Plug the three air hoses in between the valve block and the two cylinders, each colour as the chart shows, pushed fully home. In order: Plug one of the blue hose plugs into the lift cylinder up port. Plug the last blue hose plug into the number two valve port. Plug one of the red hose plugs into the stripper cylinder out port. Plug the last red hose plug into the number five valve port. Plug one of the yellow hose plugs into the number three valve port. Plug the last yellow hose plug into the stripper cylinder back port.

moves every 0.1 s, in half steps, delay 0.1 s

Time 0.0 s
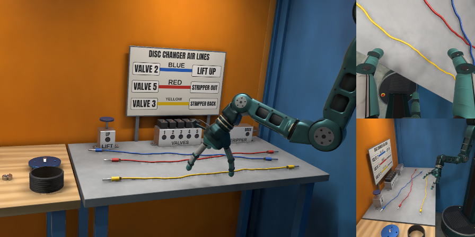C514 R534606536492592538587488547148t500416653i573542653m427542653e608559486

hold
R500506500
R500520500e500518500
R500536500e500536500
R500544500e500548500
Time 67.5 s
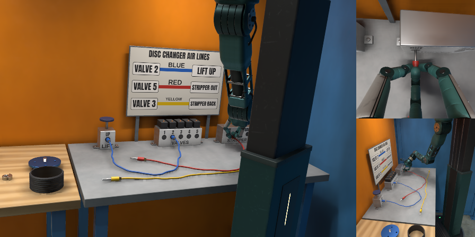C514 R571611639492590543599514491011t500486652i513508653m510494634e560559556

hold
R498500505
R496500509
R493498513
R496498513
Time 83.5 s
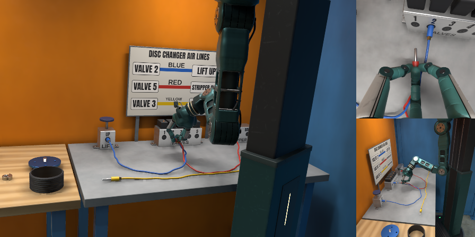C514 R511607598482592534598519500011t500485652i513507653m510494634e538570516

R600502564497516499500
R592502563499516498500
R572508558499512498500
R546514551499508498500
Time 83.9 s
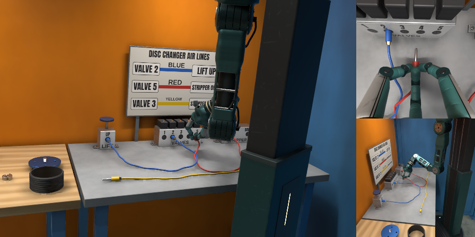C514 R530608611485593534598519489011t500485652i513507653m510494634e540570528

R522516538
R508514525501502497500
R501508515
R500504509
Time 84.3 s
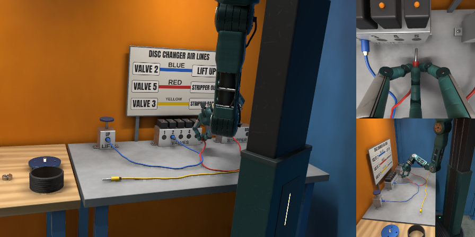C514 R535611619487593534597518487011t500485652i513507653m510494634e542569534

hold
hold
hold
R498500505500496500500
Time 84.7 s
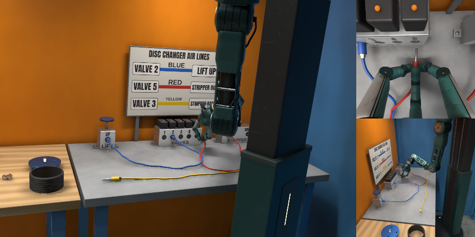C514 R535611619487593535597518487011t500485652i513507653m510494634e542569534

R498500510500492500500
R497500513500490500500
R497500513498490501500
R497500513
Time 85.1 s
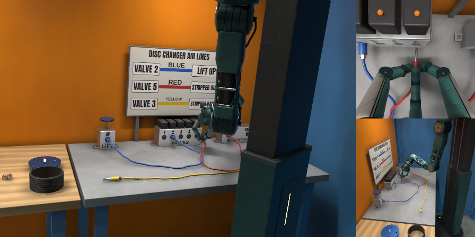C514 R534611621485593533598518492011t500485652i513507653m510494634e543568538

R496498511
R496500509
R497500508
R499500507
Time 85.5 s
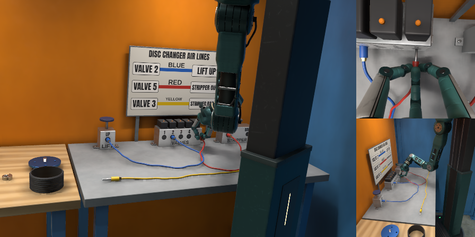C514 R533611623485593533598519493011t500485652i513507653m510494634e543568540

hold
R499500503
hold
hold
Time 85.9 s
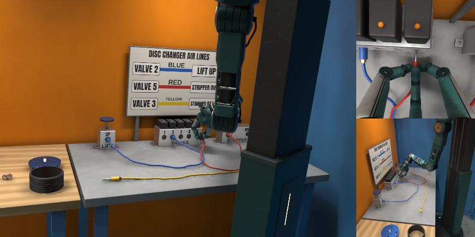C514 R533611624485593533598519493011t500485652i513507653m510494634e543568540

hold
R498500505
R496500511
R496498513
R496498513
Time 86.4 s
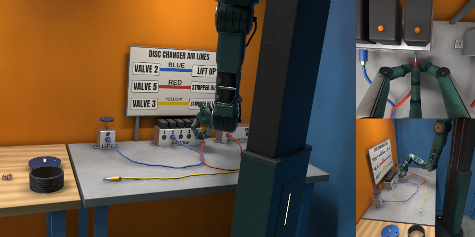C514 R533611625485593533598519493011t500485652i512507652m510494634e543567542

R495498516
R495498516t500502501i499500500
Rt500503502
Rt500504501
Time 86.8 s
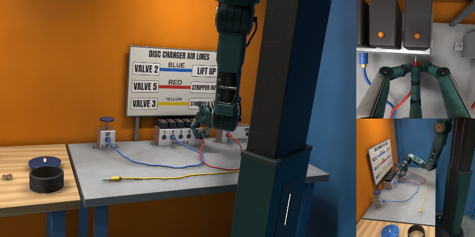C514 R532611627485593533598519493011t500484654i513507653m510494634e543567543

Rt500506500
Rt500506497i497498499
Rt500492499i504503500
Rt500489497i508505499
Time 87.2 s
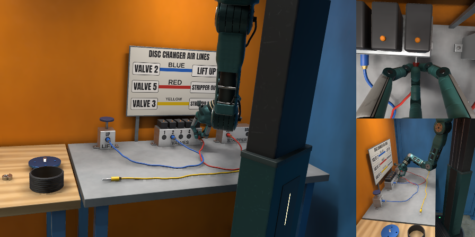C514 R532611627485593533598519493011t500485654i514508653m510494634e543567544

Rt500489497
Rt500489499
Rt500498501i501500501
Rt500502501i498499500
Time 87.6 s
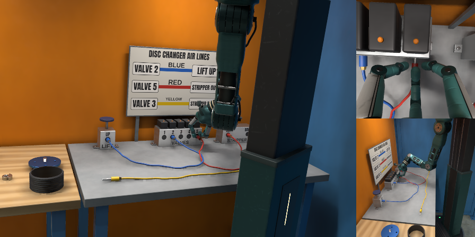C514 R532611628485593533598519493026t500472652i521512652m510494634e543567544

Rt500506501
Rt500504500
hold
Rt500501500
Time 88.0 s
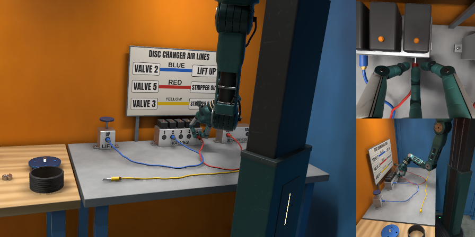C514 R532611628485593533598519493021t500478653i519511652m510494634e543567544

hold
hold
R504504487
R509506473
R510508470
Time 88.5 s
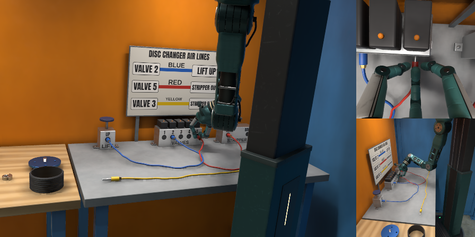C514 R533612625485593533598519493020t500478653i519511652m510494634e543567541

R507504479
R505504488
R503502496
hold
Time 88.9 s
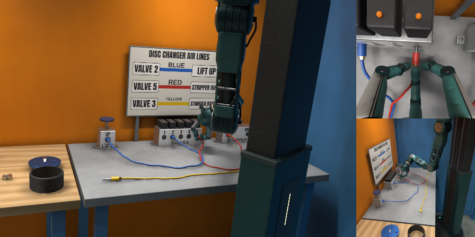C514 R534612622485593533598519493020t500478653i519511652m510494634e543568539

R499500498
hold
hold
hold
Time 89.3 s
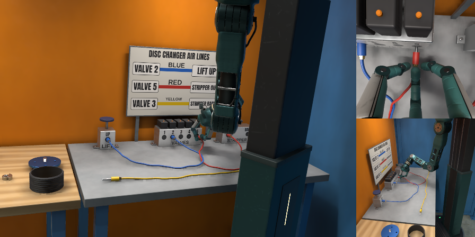C514 R534612622485593533598519493020t500478653i519511652m510494634e543568538

hold
Rt500512500i491495501
hold
Ri491495500
Rt500505499
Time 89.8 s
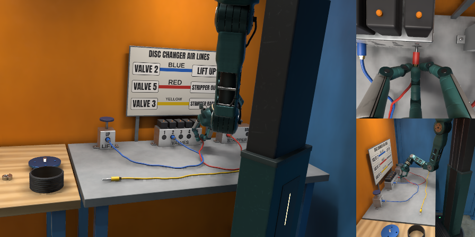C514 R534612622485593533598519493009t500487653i513507654m510494634e543568538

Rt500505498i494497498
Rt500507497i492495496
Rt500508496i489494495
Rt500509495i488493493
R502500499t500510495i486492492
Rt500511494i484491490
hold
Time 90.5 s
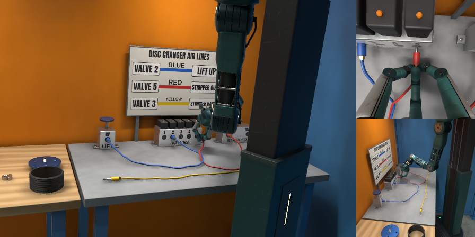C514 R534612622485593533598519493007t500489653i511506653m510494634e543568538

hold
R500498504
R497498508
R496496513
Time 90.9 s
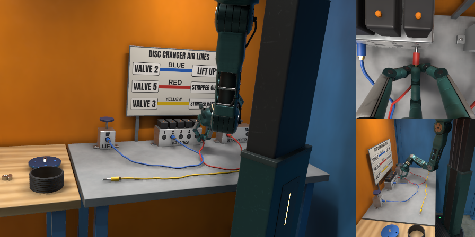C514 R534613622485593533598519493006t500489652i510506653m510494634e543568539

R495496516t500501500i497498499
R494496519i496498498
R493496521i495497498
R493496526t500504499i494496497
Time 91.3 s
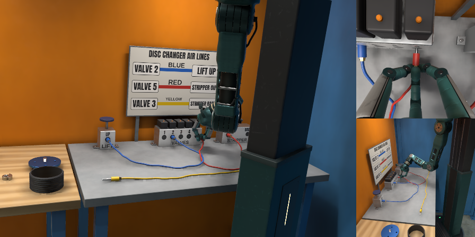C514 R533612623485594532598518493007t500487654i510506653m510494634e543568541

R491496527t500506497i493496497
R489494528t500509496
R488494530
R489494535
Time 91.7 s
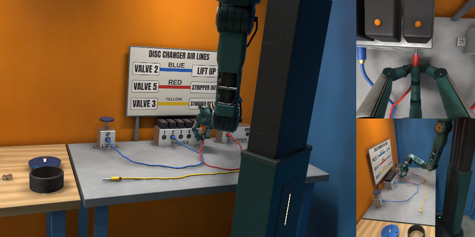C514 R533613624485594531598518493006t500488653i509505652m510494634e543567542

R488494538t500503498i500500501
R488496533t500505497
R491494522t500507497
R496494511t500508496i500500499
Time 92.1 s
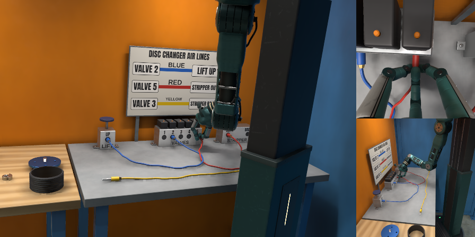C514 R532613626485594531598518493006t500488653i509505653m510494634e543567544

R499496503t500510495
R501498497t500512494i498499498
R504498494503500501500
R504496491
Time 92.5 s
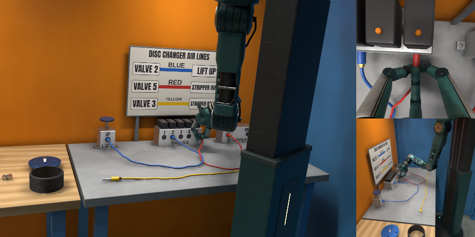C514 R532613626485593533598518493007t500490652i511506653m510494634e543567542

hold
Rt500499500i495497499
R503498496t500498501i492495498
Ri489494497
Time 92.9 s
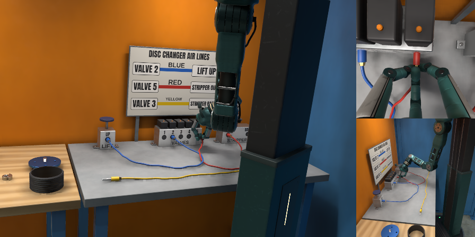C514 R533613625485593533598519493007t500488653i511506654m510494634e543568541

Ri488493495
Rt500503499i488493494
Rt500506497i490494493
Rt500488498i508505500
Rt500490497
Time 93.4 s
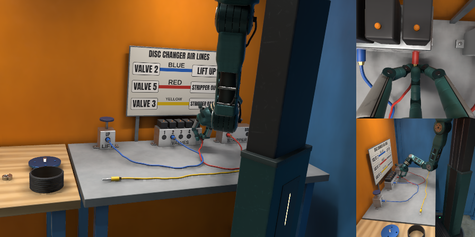C514 R533613625485593533598519493005t500487654i507504653m510494634e543568541

Rt500489497i509505500
Rt500492500i510506500
Rt500498502i505503500
Rt500502502
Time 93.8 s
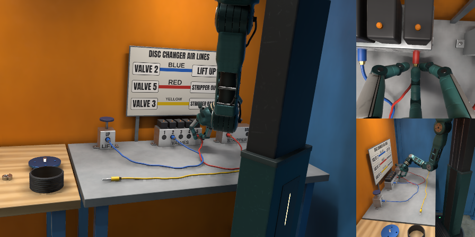C514 R533612625484593533598519493022t500474651i518510653m510494634e543568541

Rt500504501
Rt500503500i499500500
Rt500502500
hold
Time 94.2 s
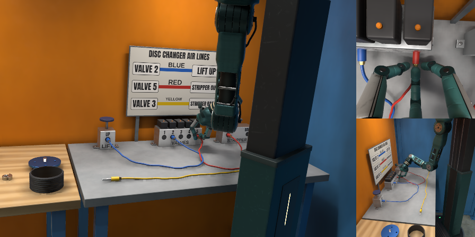C514 R533612625484593533598519493020t500478653i519511653m510494634e543568541

hold
R499482489500498500500
R493464472502494499500
R469466448502482499500
R443480428501470497500
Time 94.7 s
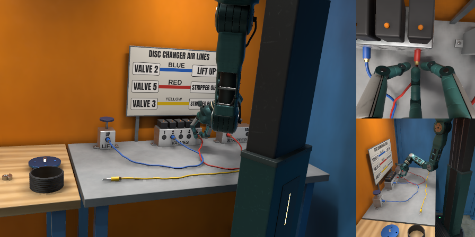C514 R532608621484593534598518496020t500478653i519511653m510494634e542569537

R429492417503464496500
R425496417504462498500
R425500417502460499500
R425500417502460499500
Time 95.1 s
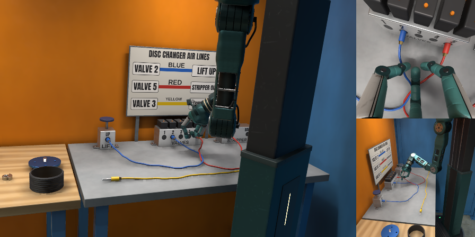C514 R517606605478592531596516522020t500478653i519511653m510494634e539570526

R426500416502462499500
R426500416501460502500
R428500415500460500500
R429500417500460500500
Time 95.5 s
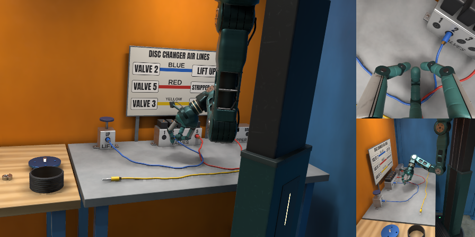C514 R502606587471592525587515548020t500478653i519511653m510494634e538570516

R428502415501460502500
R430502414499460503500
R430502414499460503500
R432502414498460501500
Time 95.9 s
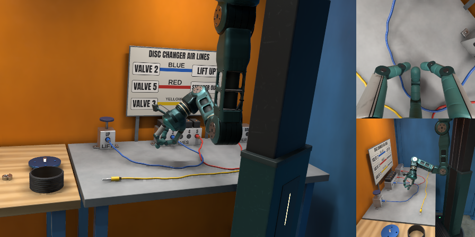C514 R488606569465592516570514570020t500478653i519511653m510494634e541570511

R431502412498462501500
R433502411499462503500
R434502410497462504500
R436502409496460502500
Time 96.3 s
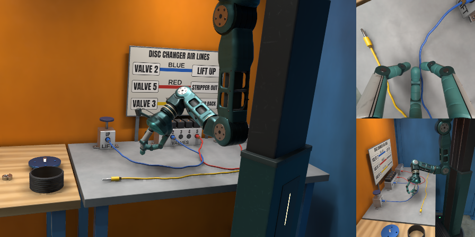C514 R474607550462592506549514586020t500478653i519511653m510494634e545570512

R437500406496462502500
R441502409496464502500
R450506422496470502500
R461510441496476500500
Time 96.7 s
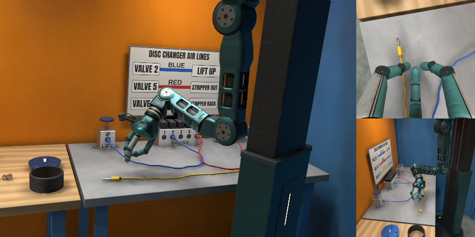C514 R462607531462592495525515596020t500478653i519511653m510494634e543570517

R477512463496484502500
R486512478496490502500
R492510488
R496506496
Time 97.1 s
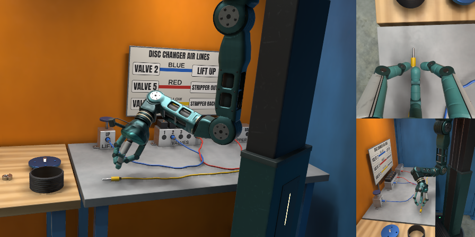C514 R458610524462592490515517597020t500478653i519511653m510494634e540570518

hold
hold
hold
R498526496
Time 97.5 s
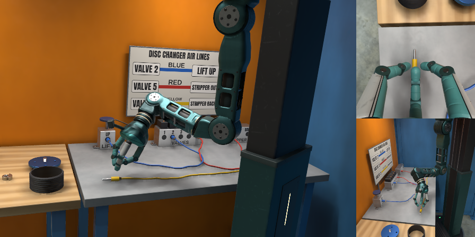C514 R457610523462592489514517597020t500478653i519511653m510494634e540570518

R498548492500502500500
R499550494
R499534498
R500522500
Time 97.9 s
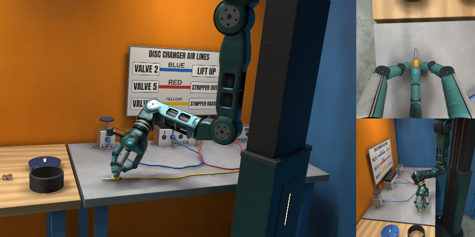C514 R457618522462592489515518597020t500478653i519511653m510494634e541570518

R500514500
R500508500
hold
hold
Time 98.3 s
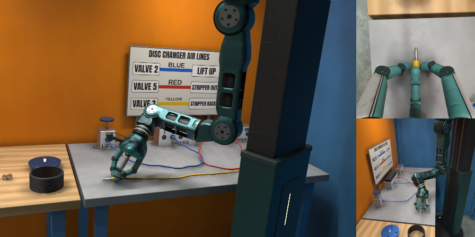C514 R457621522462592489515517597020t500478653i519511653m510494634e542570518

R500500500
hold
hold
Rt500508500i494496500
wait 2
Rt500507499i497498499
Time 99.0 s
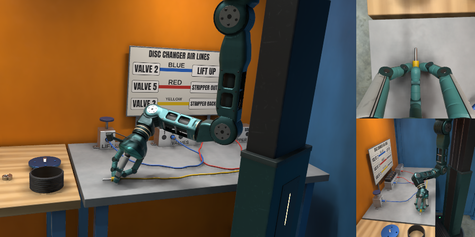C514 R457621522462592489515518597013t500484653i515508654m510494634e542570518

Rt500509498i495497498
Rt500510497i493496497
Rt500509495i491495495
R501504502t500508494i489493494
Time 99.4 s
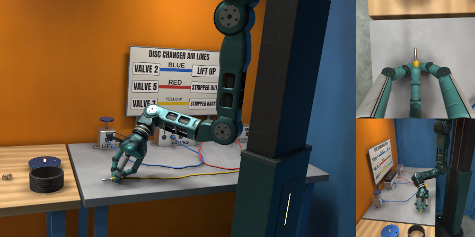C514 R457621522462592489515518597011t500487653i515508654m510494634e542570518

Rt500507494i487492493
Rt500506494i485491492
Rt500505495i484491491
Rt500505496i483490490
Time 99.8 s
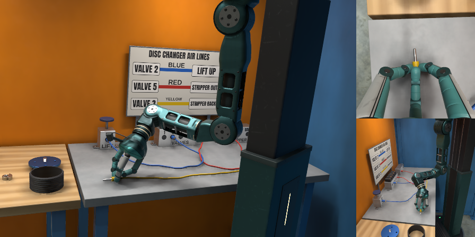C514 R457621523462592490515517597011t500485651i513507653m510494634e542570518

Rt500507498i483490490
hold
hold
hold
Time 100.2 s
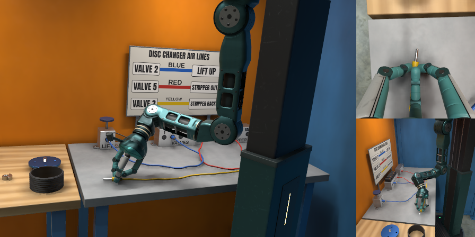C514 R457621522462592490515517597011t500483653i511506652m510494634e542570518

R500500500
hold
R500498500
hold
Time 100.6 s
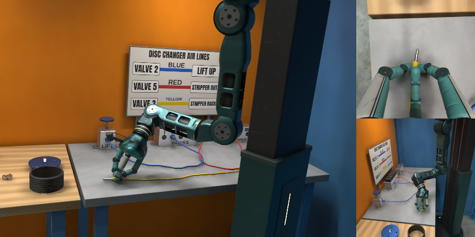C514 R457621522462592489515517597010t500483653i510506652m510494634e542570518

R500496500
R498494501
R498492501
R498490501
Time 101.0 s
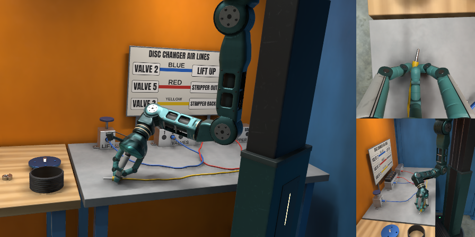C514 R457620522462592489515517597010t500483653i510506651m510494634e542570518

R500486500
R501480502500502500500
R501476506500506500500
R502472513500510500500
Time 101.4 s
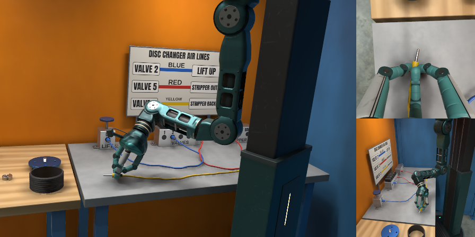C514 R457616523462592490517517597010t500483653i510506651m510494634e542570518

R505478520500516500500
R507484528500524500500
R507488537500532500500
R508488543500536500500
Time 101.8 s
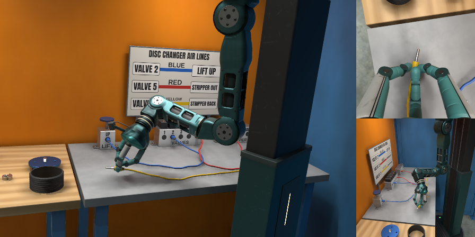C514 R458612529461592496532518593010t500482653i510506651m510494634e544570516

R509488545500538500500
R508488547500540500500
R508488547501540502500
R507488546500540500500
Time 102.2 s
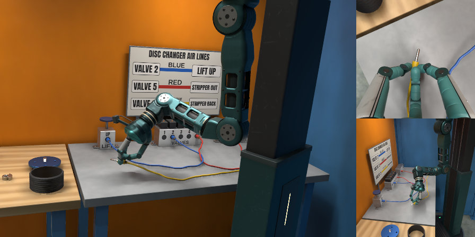C514 R460610538461592507556518581010t500482653i510506651m510494634e547570514

R507486546502538499500
R508486547502538499500
R523490558500536500500
R540494570497534499500
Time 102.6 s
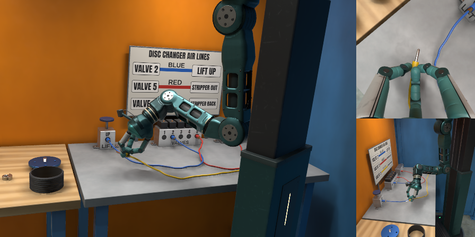C514 R463607549465592516576518563010t500482653i510506651m510494634e548569512

R556496579497532499500
R568500582497530499500
R573502582499528498500
R576502580499530498500
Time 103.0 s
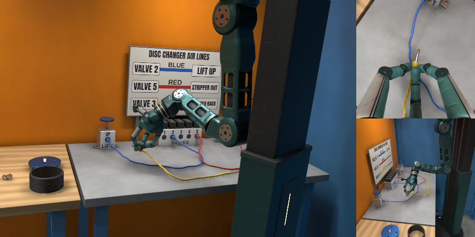C514 R476607566469593521587519545010t500482653i510506651m510494634e546569508

R576502580499532498500
R578502579501532497500
R580502578501532497500
R582502577501534497500
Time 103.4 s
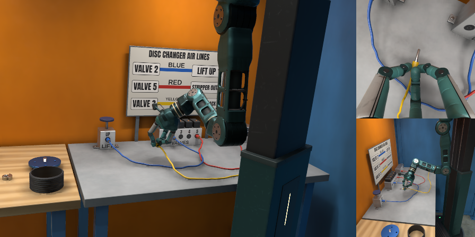C514 R491607582475593527595519524010t500482653i510505651m510494634e541570509

R579502577502534499500
R579502577502534499500
R580502578501534497500
R575504577499532498500
